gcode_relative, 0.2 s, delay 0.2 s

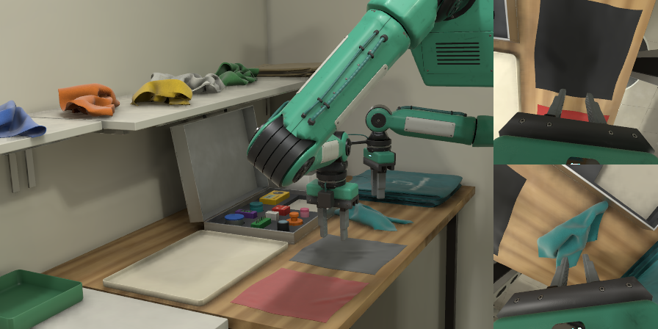R 357 -279 79, 1 2 -100, 67 -74 -1, 28. L 333 91 76, 1 -7 -100, -100 3 -1, 40. Base. Camera -279 1518 585, 50 -84 -21, -87 -50 -4

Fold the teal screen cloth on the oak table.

T1 G91 G1 X-13.9 Y-2.6 Z-0.5 A0.3 B-0.4 C7.8 S27.9
T2 G91 G1 X0.0 Y-0.3 Z0.0
